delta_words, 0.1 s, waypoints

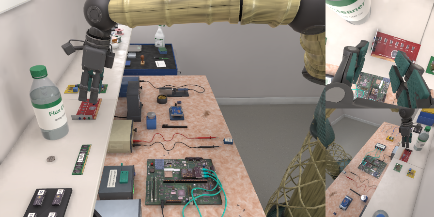R -207 358 630, -26 97 -1, -4 0 100, 50. Camera 839, 1 55 83, 100 -2 0

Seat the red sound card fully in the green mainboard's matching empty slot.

R left 2 down 1 near 1 ccw 1 close 16
